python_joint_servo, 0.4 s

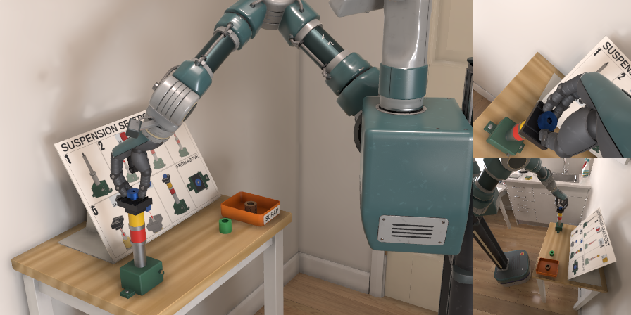R joints 135 23 -135 110 83 -59 102, 554 -68 980, 0 1 -100, 95 -32 0, 21, tips 14 28 124, 23 64 125, 6 64 124, -10 43 56, -22 42 51. Torso joints 613. Base. Camera 137 979 1469, 18 -92 -36, -98 -18 -3
arm.servo_j([2.355, 0.400, -2.353, 1.923, 1.442, -1.036, 1.777])
arm.gripper.move(0.021)
arm.move_thumb(0.014, 0.028, 0.124)
arm.move_index(0.023, 0.064, 0.125)
arm.move_middle(0.006, 0.064, 0.124)
arm.move_ring(-0.010, 0.043, 0.056)
arm.move_little(-0.022, 0.042, 0.051)
torso.move(0.613)
base.move(0.000, 0.000, 0.000)

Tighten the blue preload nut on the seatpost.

arm.servo_j([2.172, 0.223, -2.195, 1.601, 1.716, -1.610, 2.365])
arm.gripper.move(0.006)
arm.move_thumb(0.016, 0.042, 0.121)
arm.move_index(0.023, 0.061, 0.124)
arm.move_middle(0.006, 0.062, 0.124)
